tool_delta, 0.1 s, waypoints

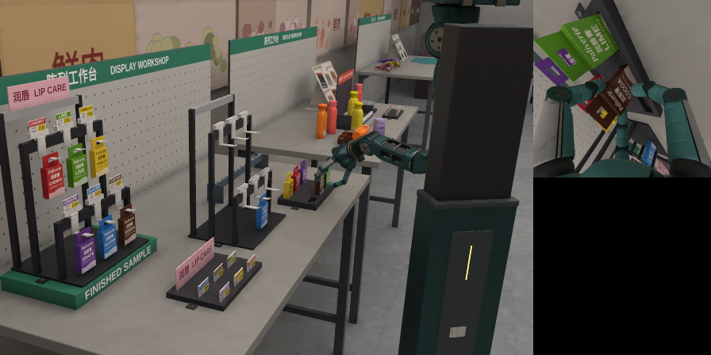R 222 625 1866, -55 81 21, 7 30 -95, 48, tips 0 -37 152, 20 12 149, -31 18 152. Base. Camera 700, 1 32 95, 100 -3 0

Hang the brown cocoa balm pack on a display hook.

R474518487501500501486t500510497i500500500m511493497 B500500500
